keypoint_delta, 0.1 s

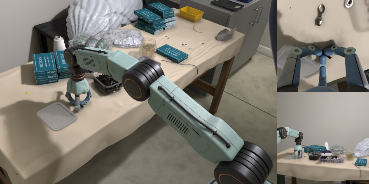R -207 796 894, -3 100 -5, 91 0 -42, 8, tips 0 -11 131, 11 6 132, -10 5 132. Camera 796, 4 62 79, 100 -7 0

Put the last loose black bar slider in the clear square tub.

R499489500508501497494501503t500502499i496498497m505498497
